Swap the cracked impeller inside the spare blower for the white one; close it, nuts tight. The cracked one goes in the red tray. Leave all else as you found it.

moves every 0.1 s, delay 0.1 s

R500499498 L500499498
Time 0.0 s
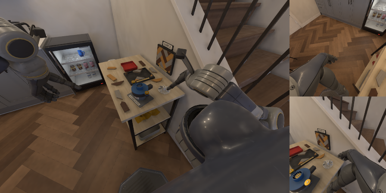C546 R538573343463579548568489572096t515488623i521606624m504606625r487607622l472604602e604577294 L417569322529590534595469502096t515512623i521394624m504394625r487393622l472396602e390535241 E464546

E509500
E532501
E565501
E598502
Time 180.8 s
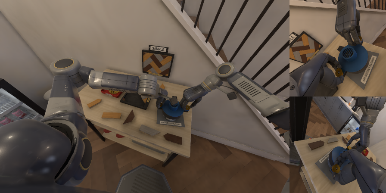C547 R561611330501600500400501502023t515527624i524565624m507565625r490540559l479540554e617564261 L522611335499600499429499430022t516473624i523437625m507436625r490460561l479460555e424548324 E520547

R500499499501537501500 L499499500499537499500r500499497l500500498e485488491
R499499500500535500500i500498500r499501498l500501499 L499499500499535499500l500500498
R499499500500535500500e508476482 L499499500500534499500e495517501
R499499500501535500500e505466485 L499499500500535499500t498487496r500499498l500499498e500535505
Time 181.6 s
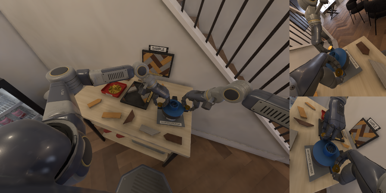C547 R561611331501600500455500589023t514528624i524565625m506565625r490543556l478542551e622546249 L522611335501600499404501529021t516473624i523436625m506436625r490458557l478459551e425563325 E520547

R499500500500536501500e498521514 L500499500500536500500
R499499500500539501500t502511497i499497499m500494498e494530522 L500499500500539500500
R499499500500547500500t502513497i499496499m500493498e485526535 L500499500500547501500t497488497r500499500
R500499500500551500500 L500499500500550500500
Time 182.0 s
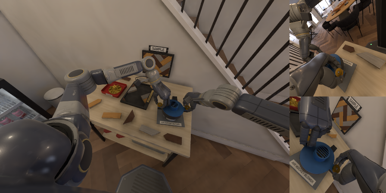C547 R561611330500600500501500600022t514528624i524565625m506566625r490543556l478542551e621553253 L522611335501600500429501570021t516473624i523436625m506436625r490458556l478458551e435565329 E520547

R500499500500546500500t503514497i499495499m500492498 L500499500500545500500
R500499500500533499500t502509498i500497499m500495498e478498530 L500499500500533500500t498493498i500504499m500505498e537493503
R500499500500516499500t500502500i500500499m500499500 Lt500499500i500501500m500501500
R500499499499498500500t500499500i500502500m500502500 L501499499501498501500t500501500i500499500m500499500
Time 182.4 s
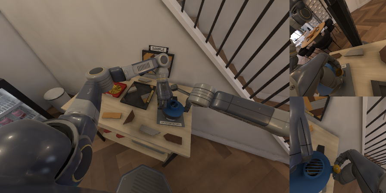C547 R561611331500600501562499579022t514527624i524564625m506565625r490543556l478542551e612556269 L522611335501600499487501599022t516473624i524436625m506436625r490457556l478458551e453563331 E520547

R500500499499482500500t500498500i500504501m500503500 L500499499500481501500t500503500i499498500m500498500
R500500499499468500500m500503499e518501474 L500500499500467501500t500503500i499497500m500498500
R500500499499457500500m500502500 L500500499500456501500e457504494
R500500498500451500500t500500499e521494461 L499499499500452501500t499500500
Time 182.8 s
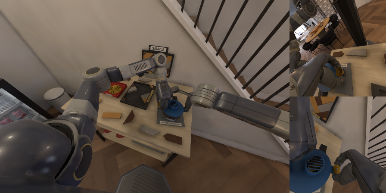C547 R561611330500600499532500595029t514524625i524568625m506569625r490543556l478542551e619556259 L522611335500600500454500589028t516476624i523432625m506433626r490457556l478458551e441564330 E520547

R500500498500455500500e514482469 L499499499500456500500m500498500r500501501l500500501
R500499499500461500500t501499500m500501500r500498504l500499503e507480480 L499499499500461500500i501499500r500502504l500501503
R500498500501463501500i500501500r500499503 L499499499500463500500m500498500r500501504l501503504
R501499500501464501500r500498507l501498506e505517492 L499500499500463500500i501499500r500501503l501502505
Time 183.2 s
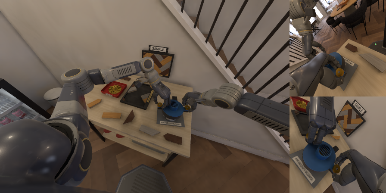C547 R561611330501600499475501597029t514524624i524568625m506569626r490543557l478541552e622550250 L522611336500600500413500549029t516476624i523432625m506431626r490458558l478459552e429563327 E520547

R501499499500464501500i500501500r500500504e501520501 L501500499500464500500i500499500r500500502e481473491
R500499499500464500500r500500503l500500503 L500500499500465500500t499501500r500500502l500500503
R499500499500465500500r500500502l500500502e495524513 L500499499500465500500r500500502l500500503
R499500499500465500500r500500502 L500499498500466500500r500500502e501472496
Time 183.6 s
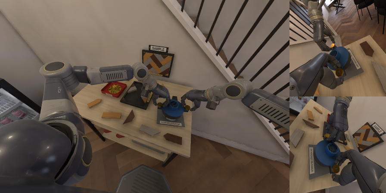C547 R561610331500600500429500570031t514524624i524569625m506570625r490542563l478540557e623558249 L522611336499600500400499497030t515476624i524431625m506430626r490459562l478461557e420552323 E520547

R500500499500465499500 L500500498500466500500r500500502l501500502e503493501
R500500500500464499500r500499501l501500501 L500500499500464500500r500500502e507511506
R499500500500462500500r500499501 L500499500500462500500e514524511
R499500499500460500500r500499501 L500499500500459499500r500501501e521535514
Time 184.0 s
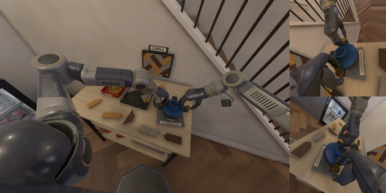C547 R561611331500600500403500525031t514524624i524569625m506570625r490541565l479539559e619565258 L522611335499600499415499448031t515476624i524430625m506430626r490459564l479461560e422547323 E520547

R500499499500454499500 L500499500500453500500r500501501e536528517
R500500499500449499500t501504500i500496500m500495500r500500501 L500499500500449501500t500496500i500504500m501505499
R500500499500454500500t501505500i500495500 L500499500501453501500i500505500m501506499e550498513
R500500499500464500500i500495500m500495500 L500500499501463501500t500496500i500505500m500505500
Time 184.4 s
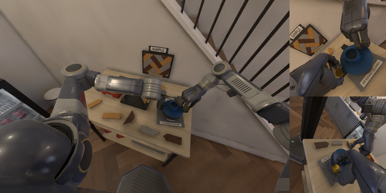C547 R561612331500600500409500458029t515525624i524569625m506569625r490540566l479539559e607565274 L522612335500600498466499406029t515476624i524431625m506432625r490460566l479461560e436559329 E520547

R500498499500480499500t500499500i500499500m500495500 L500499498500479501500t500501500i500505500m500505500
Rt500502499i500497499m500499499 Lt501501500i500505500m500499500
Rt500508498i499494498m500497498r500500498l500500499 Lt502496499i500502499m500502499
Rt501513497i499492498m500495497r500500497l500500497 L500500498500500501500t502489498i499503498m500504498r500500499l500500498
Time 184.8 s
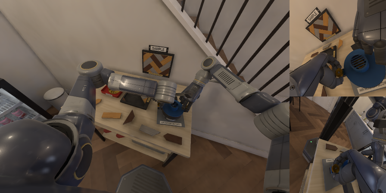C547 R561611330500600500428500430024t515526624i524567626m506565626r490540566l479539559e600563280 L522611335501600499500499400025t514476624i524436626m507435626r490460566l479461560e447557331 E520547

Rm500494498r500500497 Lt502485497i499507498m499507498r500500497
R500499498500502500500r500500497l501500497 L500499499500502500500t501490498i499506498m499506498l501500497
R500499498500514500500i499492498r500500497e510500492 L500499499500514500500r500500497
R501500498501529500500t501513497i498492498r500500497l501501498 L500500499500529500500m500505498r500500497l501499497
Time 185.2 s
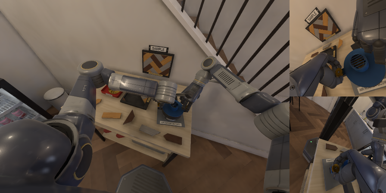C547 R561611330500600500425500433021t515528624i524566626m507564625r490540562l479540556e602563279 L522611335500600499496499400022t514473624i524436625m506436625r490460563l479461557e445557330 E520547

R501500498501541500500t502513497r500500497l500500498e531506470 L499500499500542499500e453502490
R500499499500549500500t504513497m499494498l500500498 L499500499500549499500r500500497l500500498e450502485
R500499499500548501500r500501497l500500498 L500500498500547500500t500489497l500500498e458489485
R500499499501543501500 L500500498500543500500t500488497i499507498m500505498r500499497l500500498e471475486
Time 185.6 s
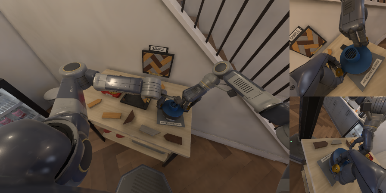C547 R561611331501600500401501490021t514528624i523565626m506564625r490540559l479540553e615565264 L522611335499600499438499422022t515473624i524436625m506436625r490460560l479460554e426555325 E520547

R500499498501540501500 L499500499500540499500t500487497i499508498m500506498l500499498e480472487
R500499498501539501500m500495498r499501499l500501499 L499499499500538498500
R499499499500537500500e512484477 L500499499500536499500r500499499l500499499e493509498
R499499499500536500500e508470482 L500500500500536499500l500499499e500529503
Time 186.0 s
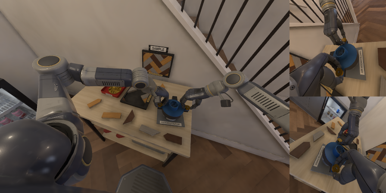C547 R561611331500600500409500541021t514529624i523566626m506564625r490541557l479540552e621564254 L522611335500600500407499463022t515473624i524436625m506436625r490459557l478460552e419549322 E520547

R499499498501535500500r500501499l500501499 L500500499500536499500
R499500498501535500500e499463492 L499499499500535500500r499499499l500499499
R499500498500534501500e495466499 L500500499500535500500
R499500498500534501500e495485505 L500500499500535500500
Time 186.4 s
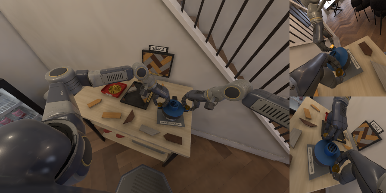C547 R561611330501600500448500585021t514529624i523566626m506564625r490542556l478542551e623546248 L522611335500600499402500521021t515473624i524436625m506437625r490458556l478458551e424563325 E520547

R498500498500535500500e497505510 L499499499500535500500
R498500499500535500500e497520516 L499500499500535500500
R498500499500540500500e492532527 L499500499501541500500t499487497r500499500
R498500499500549500500 L499500499501549499500
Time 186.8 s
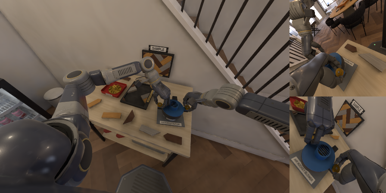C547 R561611330500600500498500600021t514529624i523566626m506564625r490542556l478542551e621552254 L522611335500600499427501568021t515473624i524436625m506436625r490458556l478458551e437566329 E520547

R499500500500550500500 L500500500500548499500
R499499500500542499500t505512497r500501500 L500499500500541500500e543494504
R498499500500527499500t502506499i500496499m500498499 L500499499501527500500t500494499i499503499m500503499
Rt500501500i500501500m500501500r500499500 Lt500501500i500499500m500500499
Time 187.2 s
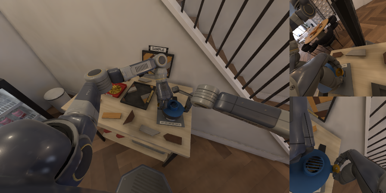C547 R561611330500600500555500584021t514528624i523565626m506564625r490543556l478542551e614554266 L522611335500600499478501598021t515473624i524436625m506436625r490457556l478458551e451565331 E520547

R499499500499493499500t500499500i500502500m500502500r500499500 L499499500500492500500t500502500i500498500m500498500
R499499500499477499500t501498500i500503500m500503500e513500483 L499499500500477501500t500503500i500498500m500497500e479502499
R499499499500464500500t501497500i500504500m500504500 L499499499500463501500t500503500i500497500m500496500
R499499499500454500500e524503461 L499500499501453500500e454504493
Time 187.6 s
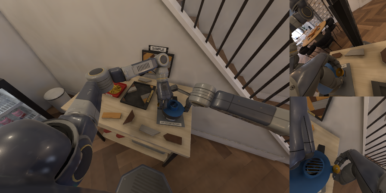C547 R561611330500600500543500590027t513526624i524568626m506567625r490542556l478542551e617555261 L522611335500600499465501594027t515476625i524433625m506434625r490457556l478458551e445565331 E520547

R500500498500452500500e518489464 L499499499500452500500t500501500i500498500m500497500r500501502l500501501
R500499498500458500500r500499504l500498503e510476473 L499499499500458500500r500502506l501502505
R501499500500463500500t501500500l500499503e505483483 L499500499500463500500t500499500i500499500r500501504l500501504
R501499501501464500500i500499500r500499507l501498506 L499500499500464500500r500503504l501502504
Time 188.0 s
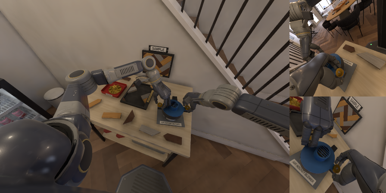C547 R561611330501600499485501599031t514524624i524571626m506569625r490542557l478541551e622550251 L522611335499600499418500558031t515477624i524431625m506430625r490458558l478459553e431565328 E520547

R500499500501464501500e505522495 L500499500500464500500r500502504l501502503e476486492
R500500499500464501500m501501500r500500504l500500503e502523502 L500499499500465500500l501501503e481472491
R500500499500464500500l500500502 L500499498500465500500
R499499499500465500500r500500502l500500502 L500500499500465500500r500499502l500500502e496462494
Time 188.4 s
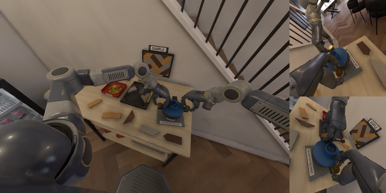C547 R561611331500600500432500573031t514524624i524570626m506570625r490541564l478540557e623558249 L522611335499600499400499501031t515476624i524430625m506430625r490461564l479461558e420554322 E520547

R500499499500466500500 L500500499500466500500
R500500499500466499500e490514523 L499499499500466500500l500500501e506483500
R500500499500464499500 L500499498500465500500e508508506
R499500500500462500500 L500500499500462500500e514525512
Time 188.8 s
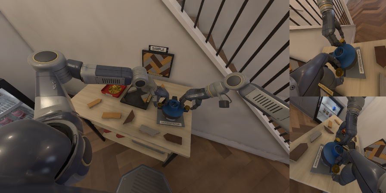C547 R561611330500600500407500536031t514524624i524570626m507570625r490541566l478539559e620564256 L522611335499600499409499458031t515476624i524430625m506430625r490460566l478461559e421544322 E520547

R499500500500460500500 L500499500500459500500e523532515
R500500499501454499500 L500499500500453500500e537525517
R500499499501450499500t501505500i500494500m500495500 L500499500501449500500t500494500i499505500m500505500
R500499499500455500500 L501499500501454501500e549499513
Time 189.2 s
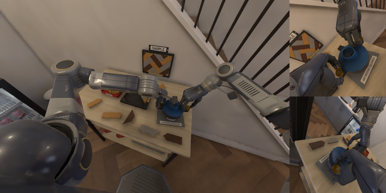C547 R561611330500600500406500465030t514524624i524569626m507570625r490541566l478539559e607564274 L522611335500600498459499409030t515476625i524431625m506430625r490460566l478461559e436556329 E520547

R500499498499466500500t500505500i500494500m500495500 L500500499500465501500t500498500i500506500m500505500
R500499499500482499500t499500499i500498499m500495500 L499499499500481501500t501501500i500506500m500501500
Rt499503499i500497499m500499500 Lt501495499i500501499m500502499
R499500499500499499500t500508498i499494499m500498499r500500499 Lt502489497i499503498m500504498r500500499l501499499
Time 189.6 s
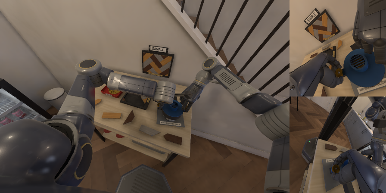C547 R561611330499600500428499431024t515526625i524565626m507565626r490541566l478539559e600563280 L522611335501600499500499400025t514475625i524436626m506434626r490460566l478461559e447556331 E520547

R500500499500503499500t501514497i499492498m499495498r500500497l501500497 L500500499500503500500t502484496i499505498m500506498r500500497l501500497
R500500499500516499500t502516496i499491497m499494497e511499491 L500500499500515500500t501488497m500505498l501500497
R500500499501530500500r500500497 L499499499500530500500r500500497l501500497e468498494
R500499499501542500500m500494498r500500497l501500498 L500499499500543500500t501488497r500500497l501499497
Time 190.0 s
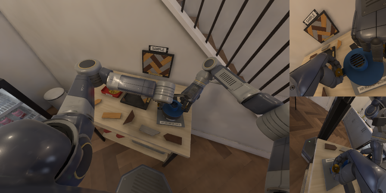C547 R561611330501600500418500443021t514527624i524564625m506564625r490541563l479539557e605562276 L522611335500600499484499401022t515472624i524435625m506435625r490460563l479461557e440555330 E520547

R500499499500549500500i498491498l500500498 L500500499500549500500t500486496i498507498m500506498e451501486
R500499499500547501500t503515496r500500497l500500498 L499500499500547499500t500485496r500500497l500500498e458489484
R500499498501542501500l500500498 L499500499500543499500l500500498e472474485
R500499498501540500500t503513497i499492498m500496498r500501497l500501498 L499500499500540499500i499508498r500499497l500500498e483475488
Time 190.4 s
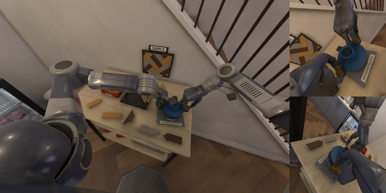C547 R561611331501600500400501507022t515527624i524564626m506564625r490540560l479539554e618565260 L522611335499600499425499434022t515472624i524435625m506435625r490460560l479460554e423550323 E520547

R499499499500538500500l500501498 L500499500500537499500
R499499499500536501500t503515496i498491497m500495498e511483478 L500499500499536499500e495510499
R499500499500536500500m500494498r499501498l500501499e507471482 L500500500499536499500r500499499l500499499e499532504
R499499499500535500500t504516496l500501499 L500500500500535499500
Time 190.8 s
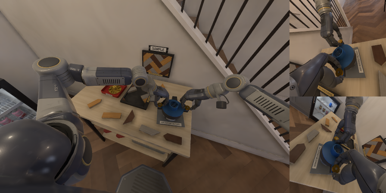C547 R561611331500600500420500560022t514527624i524564626m506564625r490541557l479541552e623556250 L522611335499600499401499483022t516472624i524436625m506435625r490459557l479460552e420553322 E520547

R499499499500535500500r499501499 L499500499500535499500
R499500499500535500500r500501499e496472499 L500500499500536500500t499485496r499499499l500499499e520521508
R499500498500535500500e496490505 L500500499500536500500
R499500499500535500500e497509511 L500499499500536500500
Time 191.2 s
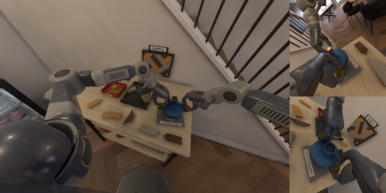C547 R561611330500600500461501592022t515528624i524564626m506564625r490542556l478541551e622546249 L522611335500600499406501535021t516472624i524436625m506435625r490458556l478459551e426564326 E520547

R499500499500536500500e496525518 L500499499500537500500
R499500500500543499500e490531530 L500500499500543500500
R499500500500551499500 L500500499500550500500t498486496r500499500
R499499500501548499500 L500500499500548500500e551494508
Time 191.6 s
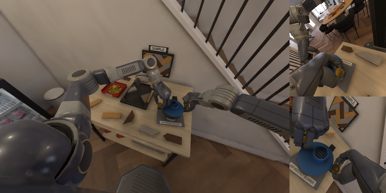C547 R561611330500600499520501598022t515528624i524565626m506564625r490543556l478541551e618555260 L522611336501600499443501582021t516472624i524435626m506435625r490458556l478458551e443566330 E520547

R499499500500540499500t504513497i499491498m500495498 L500500499500540501500t498488497i499507498m500505498
R499499500500524499500t502506499i500497499m500498499 L500499499501524501500t499495499i499503499m500502499
R499500500500508499500t500499500i500501500m500501500 L500499499501508501500t500501500i500499500m500499500r500501500
R499499500500492499500t500499500i500502500m500502500 L500499499500492501500t500502500i500498500m500498500
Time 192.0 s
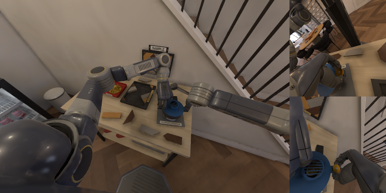C547 R561611330500600501562500578023t515527625i524565626m506565625r490543556l478541551e612555269 L522611335501600499487501599023t516472624i524434626m506434625r490457556l478458551e454563331 E520547

R499499500499479499500t500498500i500503500m500503500 L500500499500479501500t500503500i500498500m500497500
R500500499499465499500t500497500i500504500m500504500e520502471 L499500499500465501500t500503500i500497500m500497500e465505496
R500500499500455500500 L499500498500455501500
R500499498500453500500r500499502l500499501e520499463 L499499498500453500500i499498500r500501504l501502502e455501491
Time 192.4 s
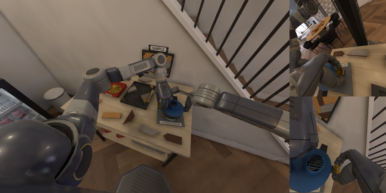C547 R561611330501600499528500596030t514524625i524569626m506569625r490543556l478541551e619557257 L522611335500600499450501587029t516475624i525431626m506431625r490458556l478458551e440566330 E520547

R500499499500456500500t501500500r500498506l501497503 L499499498500456500500l500502505
R501499500500459500500r500499505l501498505e509506480 L499499499500459500500r500501507l500501504e480499494
R500499500500460501500r500499503 L499500500500461500500l500501506e470490489
R501499500501461500500r500500502l500500503 L499500500501461499500r500501505
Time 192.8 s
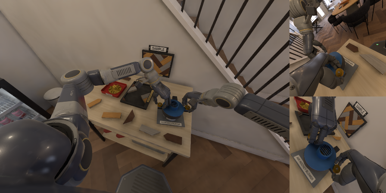C547 R561611330501600499471501596032t515523625i524570626m506570625r490541561l479539554e624557249 L522610335499600499411500545031t516476624i524430626m506430625r490459561l478460555e428565327 E520547

R500499500501462500500r500500502 L499499499500461499500r500500502e481462490
R500500499500463500500r500500502l500500502e495519511 L500499498500463500500t499500500r500500501
R500499499500464500500r500500502 L500499499500465500500r500500501l501500501e499461494
R500500499500465500500r500500502l501500502 L500499498500466500500e502481498
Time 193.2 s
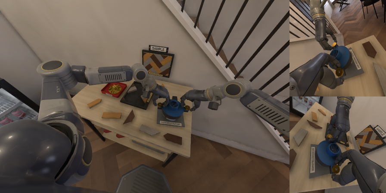C547 R561611331500600500424500565031t515523625i524570626m506570625r490541563l478539557e623565250 L522611336499600500401499490031t515476624i524430626m506430625r490460565l478461559e420550322 E520547

R499500499500465500500r500500502 L500500498499465500500e507503504
R499499499501464499500l500500501 L500500499500464500500e511519509
R499500499500462499500 L500499500500462500500e517531513
R500500500500457499500 L500499501500456500500e531523515
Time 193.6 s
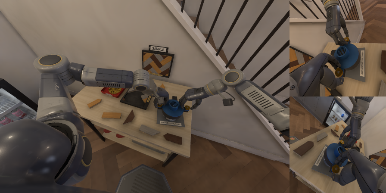C547 R561611330500600500402500517031t515523625i524570626m506570625r490541565l479539559e618568260 L522611335499600499419499442031t515476624i524430626m506430625r490460566l479461560e422549323 E520547

R500500500500453500500t500504500i500495500m500497500e469493540 L500499500500452500500t500496500i500504500m500503500
R500500499500458500500t500506500i500493500m500495500 L500499499501457500500t500495500i500506500m500505500
R500498498500468500500i500493500m500495500 L500498500501467501500t500495500i500506500m500505500
R500500498500482499500t500501500i500498499m500495500 L500500499500482501500t501500500i500506500m500505500
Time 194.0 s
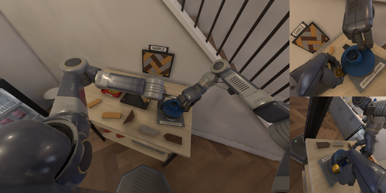C547 R561611330500600500414500450025t515527625i524566626m506566625r490541566l478539559e604566276 L522611335501600499476500403025t514474625i524434626m506434625r490460566l479461560e440553330 E520547

Rt500504499i499496499m500499500 L500500499500493501500t502497499i500502499m500501499
Rt500510497i499494498m500497498r500500499l501500499 L500500499t502491498i499503499m500503499r500500499l500499499
R500500499500500500500t500515496i499491498m500495497r500500497l501500497 Lt501485497i499505498m500505498r500500497l500500497
Rt500515495m500493497 Lt501489497m500505498l501500497
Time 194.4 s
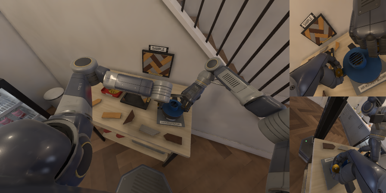C547 R561611330500600500419500441023t516527625i524565626m506566625r490541565l479539559e603565278 L522611335500600499487499401023t515474624i524436626m506435625r490460566l479461559e443553330 E520547

R500499499500501500500t500516495i498490497r500500497l501500497 L499499500500502500500t501488497i499506498m500506498r500500497l501500497
R500499499500511500500t500517495m499492497r500500497l501501497 L499499500500511500500r500500497l501499497
R499499499500522500500e516502484 L499499499500522500500t500487497r500500497
R499499499501536500500r500500497l500500498 L499500499500535500500t500485496i499506498r500500497l500500498
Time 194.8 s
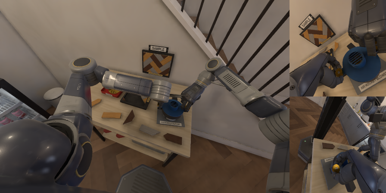C547 R561611330500600500416500446021t515529624i524564626m506566625r490541561l479539555e604566276 L522611335500600499480499402022t515473624i524437625m506436625r490460562l479461555e441554330 E520547

R499499499501546500500t502517495l500500498 L499500499500546499500t500483495i499508498m499507497r500499497l500500498e455500485
R500499500500545500500r500501497e527505463 L499500499500546499500t500482495m499508497l500500498e461483484
R500499500500540500500 L499500499500541499500r500499498l500499498e476474486
R500499500501537500500l500501499 L499500499500537499500m500508497r500499498e485478489
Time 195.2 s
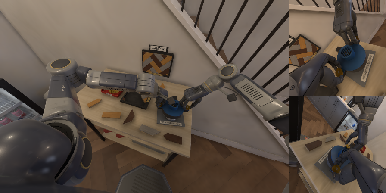C547 R561611330501600500400501503021t514528624i524564626m506565625r490541558l479540553e616568263 L522611335499600499428499430021t515472624i524436625m506435625r490459559l479460553e425551325 E520547

R500499500501536501500r499501499 L499499500500535499500
R500499500500535501500e512485478 L500499500500535499500
R499499500500535500500 L500500500499536499500t499483495i499509497r499499499l500499499
R499499500500535500500r500501499l500501499e505470488 L500499500499536499500
